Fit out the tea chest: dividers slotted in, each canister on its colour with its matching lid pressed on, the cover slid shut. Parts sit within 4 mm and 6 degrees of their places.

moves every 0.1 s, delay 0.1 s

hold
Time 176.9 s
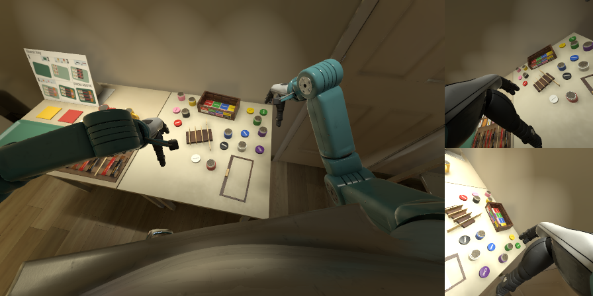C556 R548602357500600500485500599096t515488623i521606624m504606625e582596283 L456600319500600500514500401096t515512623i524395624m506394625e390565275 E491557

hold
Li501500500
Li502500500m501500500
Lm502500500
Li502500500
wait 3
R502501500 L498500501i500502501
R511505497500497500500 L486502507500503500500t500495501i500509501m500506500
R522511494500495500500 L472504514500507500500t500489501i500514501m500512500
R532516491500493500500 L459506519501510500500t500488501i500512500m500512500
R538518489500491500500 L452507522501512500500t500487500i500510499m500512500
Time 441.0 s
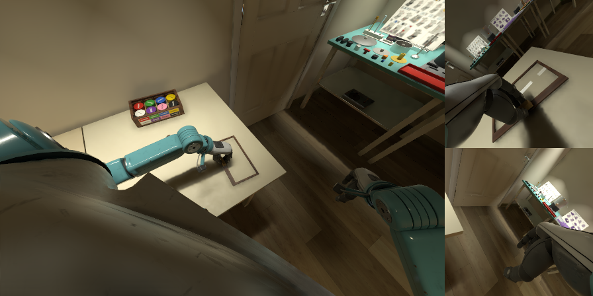C556 R594619289500600501561499579033t516514624i515579625m506544574e596596203 L502646331500600500409500458007t515463624i523441625m506441625e416599289 E531557

L495451504500496500500i498511496m500508496
L487450507500492500500
L478457512500486500500
L472469516500482500500
L470481517500481500500
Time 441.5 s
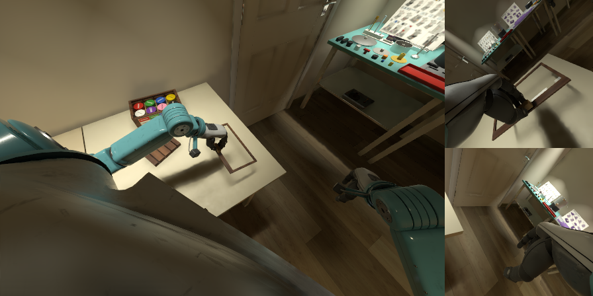C556 R594619289500600501561499579033t516514624i515579625m506544574e596596203 L494623336500600500419500442007t515463624i524441626m507440625e411595293 E531557

L470490517500480501500
L470495517500480501500
L470498517500480500500
L470499517500481500500
L470500517500481500500t503484494m499510495
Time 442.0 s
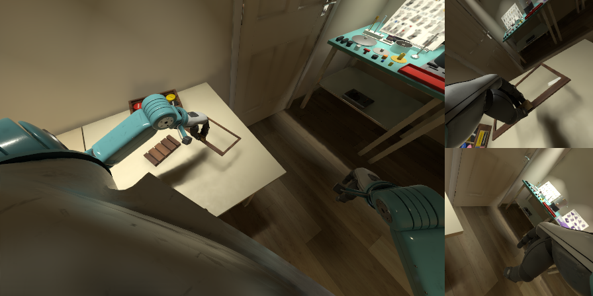C556 R594619289500600501561499579033t516514624i515579625m506544574e596596203 L478620345500600500444500417007t515463624i524441626m507440625e406593288 E531557

L470500516500480500500
L470500516500480501500
L469500517500480501500
L470500517500480500500
L470500516500481500500
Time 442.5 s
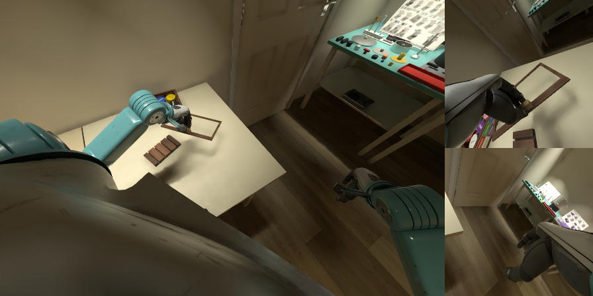C556 R594619289500600501561499579033t516514624i515579625m506544574e596596203 L462620354501600499477499403007t515463624i524441626m507441625e405594284 E531557

L470499517501481501500
L469499517500480501500
L470500517500480500500
L470500517500481500500
L470499517501481501500
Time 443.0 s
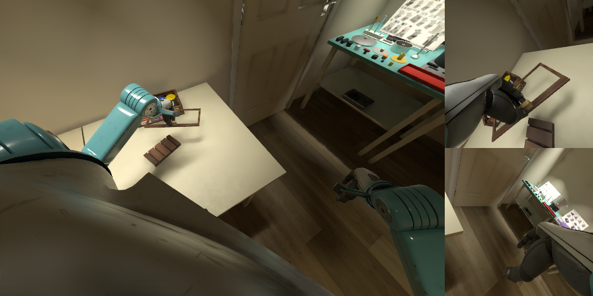C556 R594619289500600501561499579033t516514624i515579625m506544574e596596203 L446620363501600499512498401007t515463624i524441626m507441625e407595284 E531557

L470499517501480501500
L473504514500482501500
L479511511500487500500
L487512507500492500500
L494506503501496501500
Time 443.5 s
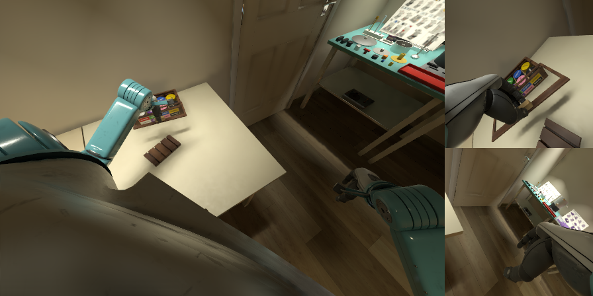C556 R594619289500600501561499579033t516514624i515579625m506544574e596596203 L434623370501600498538498408007t515463624i524441626m507441625e410597286 E531557

L499501501
hold
hold
L501504500503499499500
L501508500505498498500
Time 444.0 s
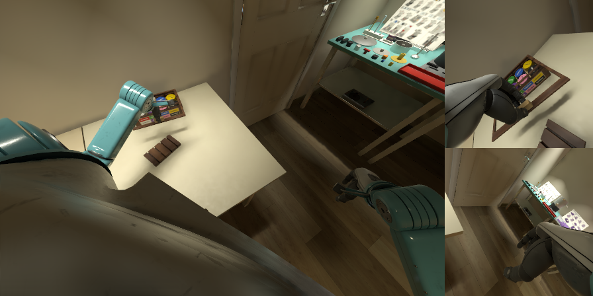C556 R594619289500600501561499579033t516514624i515579625m506544574e596596203 L434624370501600501540500408007t515463624i524441626m507441625e410597285 E531557

L501510500504498499500
L500508499
L498505499
L496502499
L498504500500500501500
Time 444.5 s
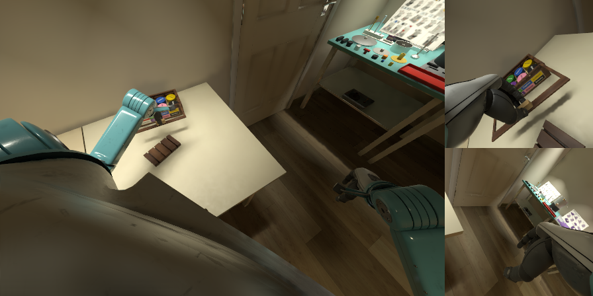C556 R594619289500600501561499579033t516514624i515579625m506544574e596596203 L433628370502600504541503409007t515463624i524441626m507441625e411598282 E531557

L501507501499500502500
L501510504499500502500
L499510506
L496508510
L494505513
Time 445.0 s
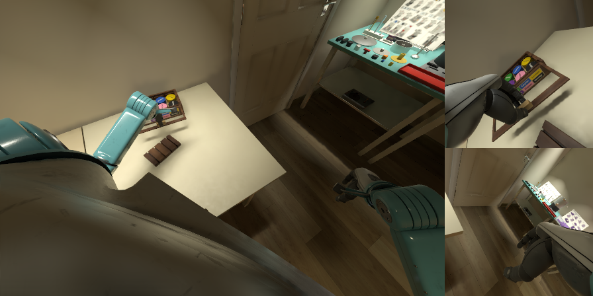C556 R594619289500600501561499579033t516514624i515579625m506544574e596596203 L433632372499600503541503409007t515463624i524442625m507441625e412599283 E531557

L493502515
L494501515
L496501509
hold
hold
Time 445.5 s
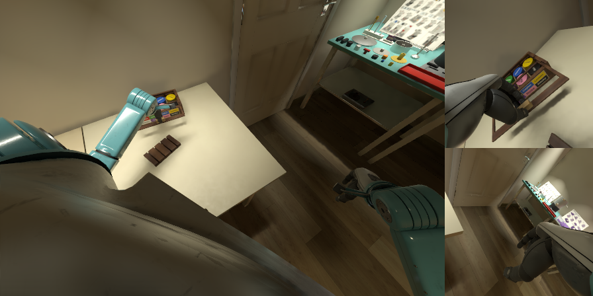C556 R594619289500600501561499579033t516514624i515579625m506544574e596596203 L430633378499600503541503409007t515463624i523442625m506442625e412598287 E531557

hold
L495500511
L490500521
L487500528
L487501529
L488500527
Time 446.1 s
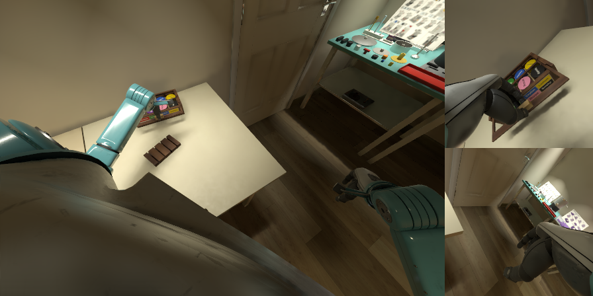C556 R594619289500600501561499579033t516514624i515579625m506544574e596596203 L427634387500600503541503409007t515464624i523442625m506442625e414595295 E531557

L490500523
L492500517
L494499512
L497500506
hold
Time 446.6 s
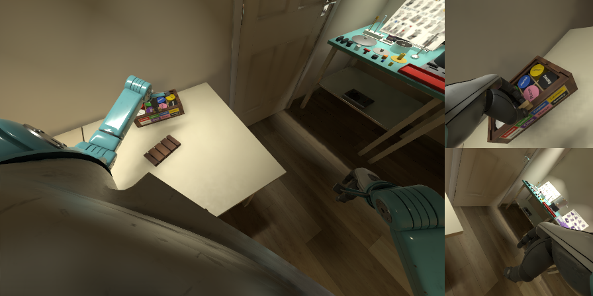C556 R594619289500600501561499579033t516514624i515579625m506544574e596596203 L422634396500600503541503409007t515464624i523443625m506442624e415593302 E531557

L500500501
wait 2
Lt502491497i499504498m500504498
Lt500499500i500499500m500499500
Lt500501500
Lt500501500i500498500m500498500
Lt500501500i500498500m500498500
L500500500t500502499i500497500m500497500
Lt501506499i500494500m500495500
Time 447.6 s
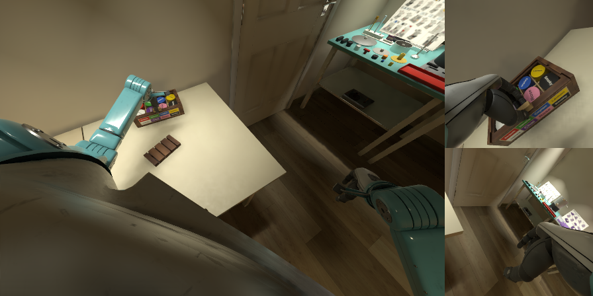C556 R594619289500600501561499579033t516514624i515579625m506544574e596596203 L422634397499600503541503409013t514468625i523440625m507440624e415593302 E531557

hold
Lt501504500m500496501
Lt500501501
L500493500
L499481500t500499500i501499500
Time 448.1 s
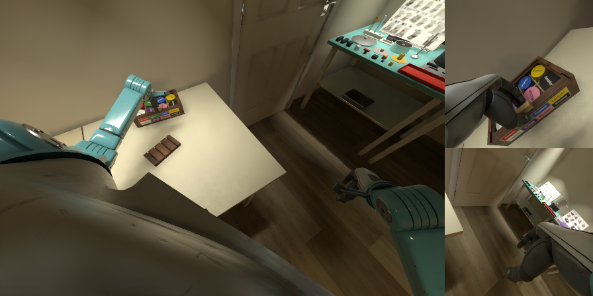C556 R594619289500600501561499579033t516514624i515579625m506544574e596596203 L422633397499600503541503409023t515473625i523435625m507434625e415592302 E531557

L488472502
L469473504499500500500
L455477506
L449480506499500499500
L448480506499500499500
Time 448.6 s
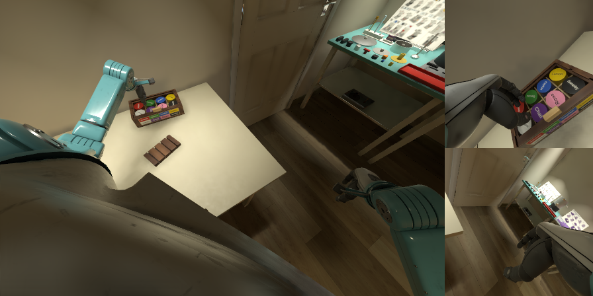C556 R594619289500600501561499579033t516514624i515579625m506544574e596596203 L406620399500600502541502409023t515472624i524434625m507434625e407585304 E531557

L448480506499500500500
L452482506499500500500
L458484506499500500500
L471489504
L486494502
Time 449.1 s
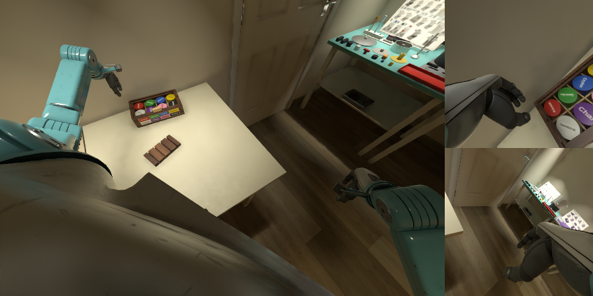C556 R594619289500600501561499579033t516514624i515579625m506544574e596596203 L384612402501600500541500409023t515472624i524434625m507434625e401575308 E531557

hold
L500500500
hold
hold
hold
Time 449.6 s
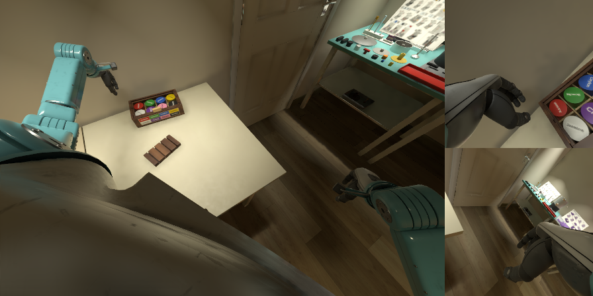C556 R594619289500600501561499579033t516514624i515579625m506544574e596596203 L383611402500600500541500409023t515472624i524434625m507434625e400575308 E531557

hold
hold
hold
hold
hold
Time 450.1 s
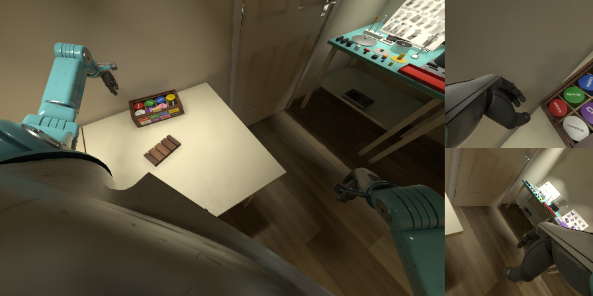C556 R594619289500600501561499579033t516514624i515579625m506544574e596596203 L383611402500600500541500409023t515472624i524434625m507434625e400575308 E531557

hold
hold
hold
hold
hold
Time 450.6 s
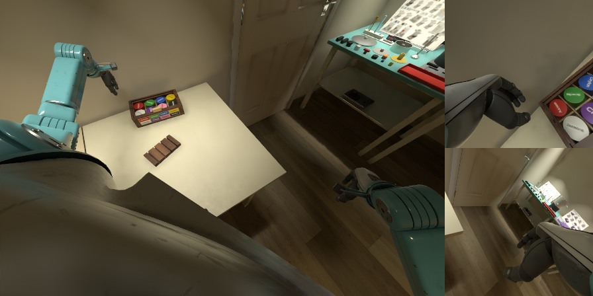C556 R594619289500600501561499579033t516514624i515579625m506544574e596596203 L383611402500600500541500409023t515472624i524434625m507434625e400575308 E531557

done
